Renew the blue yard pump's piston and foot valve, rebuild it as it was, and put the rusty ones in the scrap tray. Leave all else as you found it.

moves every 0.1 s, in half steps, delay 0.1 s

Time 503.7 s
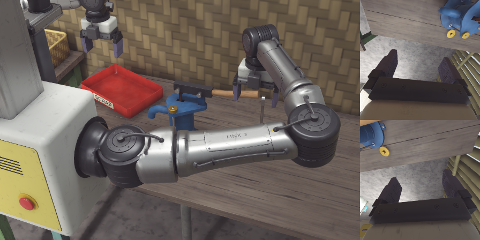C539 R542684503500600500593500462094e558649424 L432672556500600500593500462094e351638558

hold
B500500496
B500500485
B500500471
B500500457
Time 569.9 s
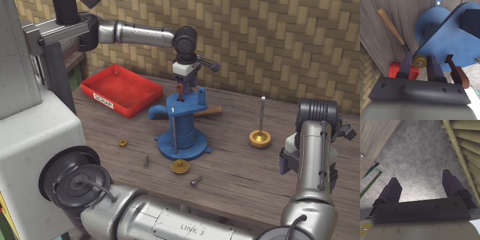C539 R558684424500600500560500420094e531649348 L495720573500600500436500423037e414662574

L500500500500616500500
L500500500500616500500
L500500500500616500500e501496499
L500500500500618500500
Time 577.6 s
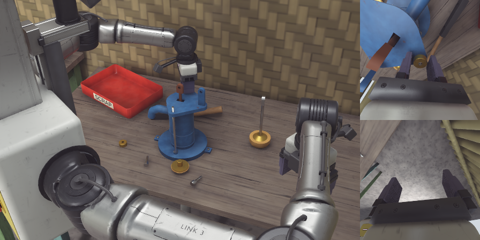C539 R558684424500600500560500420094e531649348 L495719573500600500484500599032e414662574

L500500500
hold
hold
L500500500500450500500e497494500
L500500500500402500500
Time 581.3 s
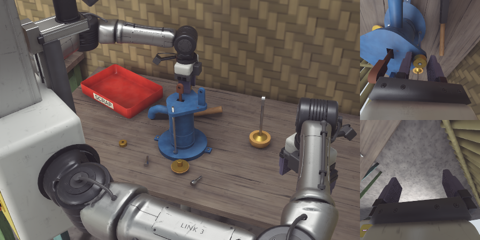C539 R558684424500600500560500420094e531649348 L495719573500600500538500593037e414663574

L500500500500612500500
L501500501500616500500
L500502500500618500500e503498500
L500500500500616500500
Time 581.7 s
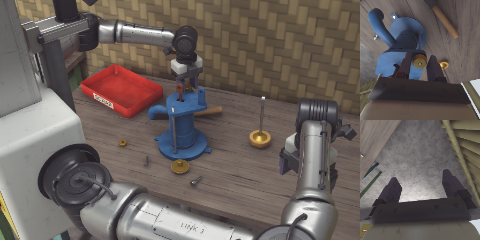C539 R558684424500600500561500420094e531649348 L495719573500600500592500539037e414663574

L500498500500616500500
L500500500500618500500
L500500500500616500500e506496500
L500500500500616500500
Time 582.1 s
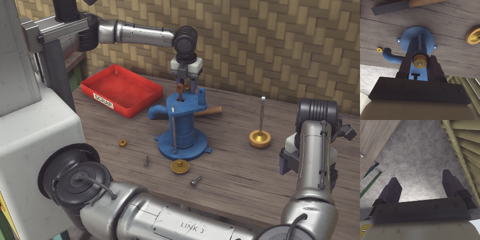C539 R558684424500600500561500420094e531649348 L495719573500600500588500453037e414663574

L501498501500616500500
L500502500501618501500e500498500
L501500499500616500500
L500498497500616500500
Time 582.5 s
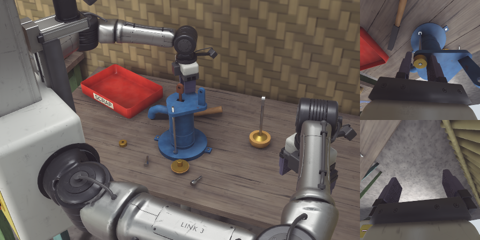C539 R558684424500600500560500420094e531649348 L495719573500600500519500402037e414662574

L500500500500616500500e500496500
L500502500500616500500
L500500500500616500500
L497500500501618501500
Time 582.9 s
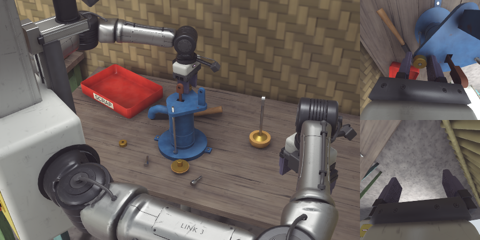C539 R558684424500600500560500420094e531649348 L495719573501600500437500423037e414662574

L499500501501618501500e497496500
L500500500500616500500
L500500500500616500500
L500500500500616500500e500498500
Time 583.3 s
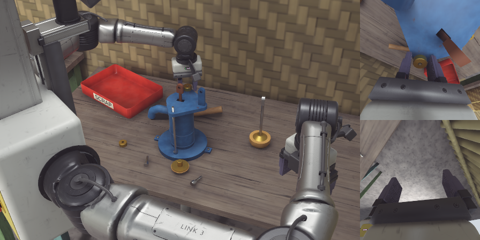C539 R558684424500600500560500420094e531650348 L495719573500600500400500501037e414662574

L500500500500618500500
L500498500500618500500e500494500
L500500500500616500500
L500500500500608500482
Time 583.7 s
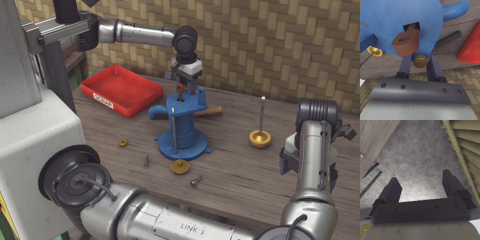C539 R558684424500600500560500420094e531649348 L495719573500600500437500578037e414662574

L500500500500566500500
L500500500500524500500
hold
hold
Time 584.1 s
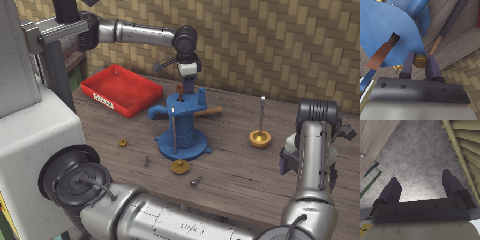C539 R558684424500600500561500420094e531649348 L495719573500600500485500599029e414662574

hold
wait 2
L500500500500450500500e500494500
L500500500500400500500
L500500500500384500500
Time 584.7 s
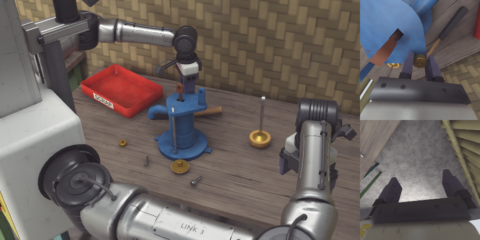C539 R558684424500600500560500420094e531649348 L495719573500600500460500592029e414662574

L500500500500384500500e500500500
L500500500500384500500
L501500499500384500500e497498500
L501500499500382500500
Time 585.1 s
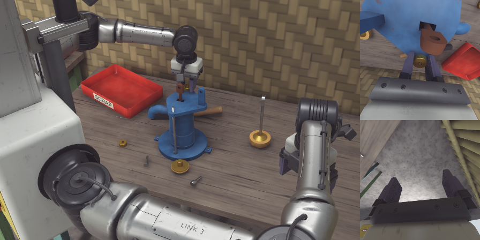C539 R558684424500600500560500420094e531649348 L495719573500600500404500528029e414662574

L501500499500382500500
L501500499500384500500e497498500
L500500500500384500500
L500500500500384500500
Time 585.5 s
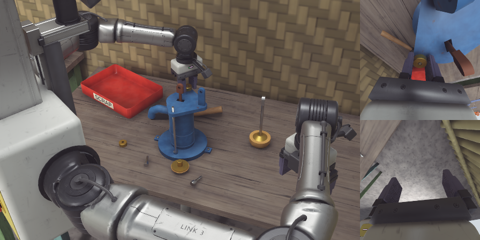C539 R558684424500600500560500420094e531650348 L495719573500600500418500443029e414662574

L500500500501384499500e503498500
L501500501501384499500
L501500501500382500500
L501500501500382500500e500498500
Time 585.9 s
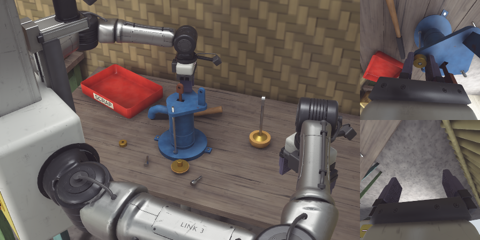C539 R558684424500600500561500420094e531648348 L495719573500600500492500400029e414662574

L501500501501382499500
L501500501500384500500
L501500501500384500500e497498500
L501500501500384500500
